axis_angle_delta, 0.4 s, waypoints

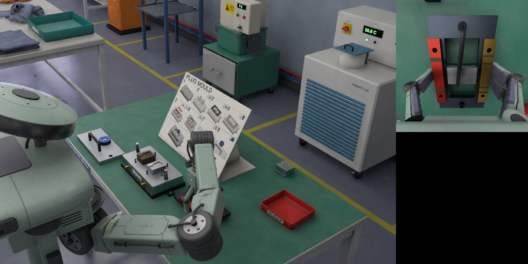R 628 4 22, 0 0 -100, 100 -1 0, 106. Base. Camera -38 -960 984, 48 72 -50, 83 -56 0

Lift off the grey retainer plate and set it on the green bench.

position: -0.2 0.1 -1.0; rotation: 0.35 -0.53 -0.77 0.4; gripper: 9.0
base: 0.0 0.0 0.0
